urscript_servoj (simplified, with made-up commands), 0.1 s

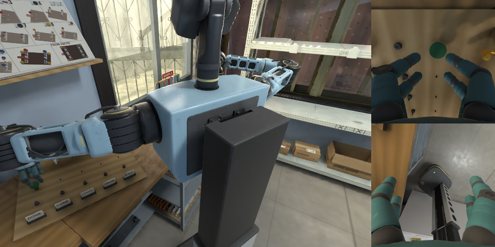R joints 122 84 -110 132 -80 96 1, 348 -300 271, 0 0 -100, -68 -73 0, 112, tips 19 -66 131, 19 66 131, -19 66 131, -19 -66 131. L joints 74 67 -94 58 -85 72 -8, 474 556 78, -1 -1 -100, 100 5 -1, 38, tips 18 27 131, 19 -27 131, -19 -27 131, -19 27 131. Torso joints 825. Base. Camera -321 306 676, 72 -46 -52, -53 -85 0
right: servoj([2.1210, 1.4695, -1.9202, 2.3052, -1.3979, 1.6793, 0.0186])
right: rq_move(0)
right: set_thumb([0.019, -0.066, 0.131])
right: set_index([0.019, 0.066, 0.131])
right: set_middle([-0.019, 0.066, 0.131])
right: set_ring([-0.019, -0.066, 0.131])
left: servoj([1.2930, 1.1779, -1.6345, 1.0101, -1.4811, 1.2560, -0.1316])
left: rq_move(168)
left: set_thumb([0.018, 0.027, 0.131])
left: set_index([0.019, -0.027, 0.131])
left: set_middle([-0.019, -0.027, 0.131])
left: set_ring([-0.019, 0.027, 0.131])
set_torso([0.825])
set_base([0.000, 0.000, 0.0000])

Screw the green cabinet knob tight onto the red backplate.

right: servoj([2.1213, 1.4705, -1.9201, 2.3061, -1.3972, 1.6802, 0.0189])
left: servoj([1.2270, 1.0995, -1.6364, 0.8984, -1.4585, 1.1845, -0.1688])
left: set_thumb([0.019, 0.027, 0.131])
set_base([0.000, 0.000, -0.0001])
